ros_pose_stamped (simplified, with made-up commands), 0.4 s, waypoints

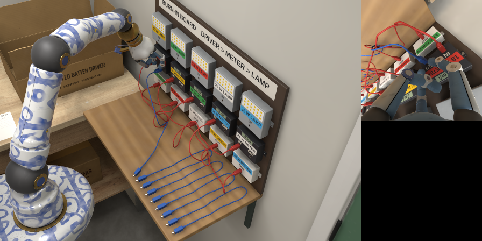R 603 249 178, 47 0 -88, 84 30 45, 31, tips 0 29 102, 18 14 147, -17 9 146. Base. Camera 25 -831 1053, 40 61 -68, 85 -53 2
pose: {position: {x: 0.6031, y: 0.2488, z: 0.1775}, orientation: {x: 0.573, y: 0.783, z: 0.145, w: 0.196}}
gripper: {position: 0.0311}
thumb: {thumb_x: 0.0000, thumb_y: 0.0288, thumb_z: 0.1024}
index: {index_x: 0.0180, index_y: 0.0136, index_z: 0.1469}
middle: {middle_x: -0.0171, middle_y: 0.0090, middle_z: 0.1465}
base: {forward: 0.0000, left: 0.0000, turn_left: 0.000}

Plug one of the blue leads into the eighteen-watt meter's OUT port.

pose: {position: {x: 0.5851, y: 0.2460, z: 0.1882}, orientation: {x: 0.158, y: 0.954, z: 0.042, w: 0.252}}
gripper: {position: 0.0294}
index: {index_x: 0.0167, index_y: 0.0099, index_z: 0.1462}
middle: {middle_x: -0.0171, middle_y: 0.0100, middle_z: 0.1465}
base: {forward: -0.0003, left: 0.0000, turn_left: 0.000}
